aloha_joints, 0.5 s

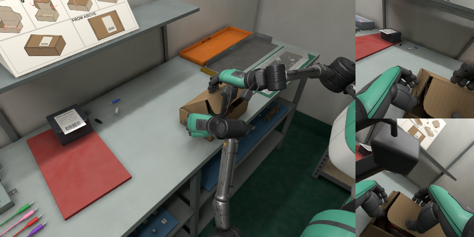R joints 132 25 -78 101 51 -86 71, 651 11 954, 39 2 -92, 92 5 39, 48, tips 14 13 124, 21 76 125, 4 76 125, -12 76 122, -28 77 109. L joints 73 20 -23 117 22 -96 92, 662 82 883, 42 -64 -64, -80 -60 8, 24, tips 12 -30 123, 24 -70 125, 4 -69 125, -12 -65 122, -28 -67 109. Torso joints 40. Base. Camera 235 567 1470, 56 -49 -67, -68 -73 -3
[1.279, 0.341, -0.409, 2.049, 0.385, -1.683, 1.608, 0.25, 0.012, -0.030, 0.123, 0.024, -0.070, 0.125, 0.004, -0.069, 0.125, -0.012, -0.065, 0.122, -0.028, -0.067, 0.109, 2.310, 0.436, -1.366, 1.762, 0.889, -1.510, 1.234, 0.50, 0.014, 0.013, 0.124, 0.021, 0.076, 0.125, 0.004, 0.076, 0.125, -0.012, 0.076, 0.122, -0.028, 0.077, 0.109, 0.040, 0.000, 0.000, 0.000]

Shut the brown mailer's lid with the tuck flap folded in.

[1.258, 0.357, -0.336, 2.005, 0.542, -1.620, 1.476, 0.28, 0.015, -0.027, 0.124, 0.021, -0.069, 0.125, 0.004, -0.069, 0.124, -0.012, -0.065, 0.122, -0.028, -0.067, 0.109, 2.289, 0.492, -1.456, 1.923, 0.597, -1.454, 1.396, 0.29, 0.015, 0.021, 0.123, 0.021, 0.073, 0.125, 0.004, 0.074, 0.125, -0.012, 0.071, 0.121, -0.027, 0.074, 0.109, 0.040, 0.000, 0.000, 0.000]
